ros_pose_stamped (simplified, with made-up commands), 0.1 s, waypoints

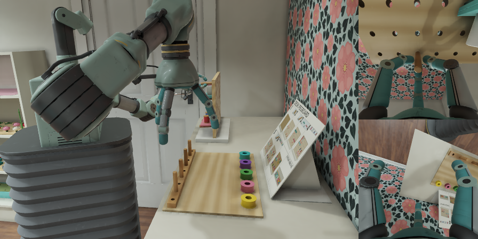R 305 -409 351, 0 0 -100, 57 82 0, 142, tips 0 -82 147, 71 41 147, -71 41 147. L 660 526 305, 91 -41 -2, 35 80 -49, 21, tips 0 20 146, 16 -9 145, -15 -8 145. Base. Camera 184 -995 530, 20 94 -26, 98 -22 -5
right_pose: {position: {x: 0.3048, y: -0.4094, z: 0.3510}, orientation: {x: -0.299, y: -0.954, z: 0.000, w: 0.001}}
right_gripper: {position: 0.1421}
right_thumb: {thumb_x: 0.0000, thumb_y: -0.0819, thumb_z: 0.1467}
right_index: {index_x: 0.0707, index_y: 0.0408, index_z: 0.1467}
right_middle: {middle_x: -0.0707, middle_y: 0.0408, middle_z: 0.1467}
left_pose: {position: {x: 0.6601, y: 0.5265, z: 0.3055}, orientation: {x: -0.034, y: 0.714, z: -0.316, w: 0.624}}
left_gripper: {position: 0.0209}
left_thumb: {thumb_x: 0.0000, thumb_y: 0.0198, thumb_z: 0.1460}
left_index: {index_x: 0.0163, index_y: -0.0094, index_z: 0.1452}
left_middle: {middle_x: -0.0145, middle_y: -0.0084, middle_z: 0.1453}
base: {forward: 0.0000, left: 0.0000, turn_left: 0.000}

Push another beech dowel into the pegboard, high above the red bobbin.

right_pose: {position: {x: 0.3043, y: -0.4098, z: 0.3510}, orientation: {x: -0.297, y: -0.955, z: -0.002, w: 0.001}}
right_thumb: {thumb_x: 0.0000, thumb_y: -0.0818, thumb_z: 0.1467}
right_index: {index_x: 0.0707, index_y: 0.0408, index_z: 0.1468}
left_pose: {position: {x: 0.6594, y: 0.5268, z: 0.3056}, orientation: {x: -0.034, y: 0.714, z: -0.316, w: 0.624}}
left_gripper: {position: 0.0569}
left_thumb: {thumb_x: 0.0000, thumb_y: 0.0368, thumb_z: 0.1460}
left_index: {index_x: 0.0313, index_y: -0.0184, index_z: 0.1462}
left_middle: {middle_x: -0.0315, middle_y: -0.0184, middle_z: 0.1463}
base: {forward: 0.0001, left: 0.0003, turn_left: 0.001}
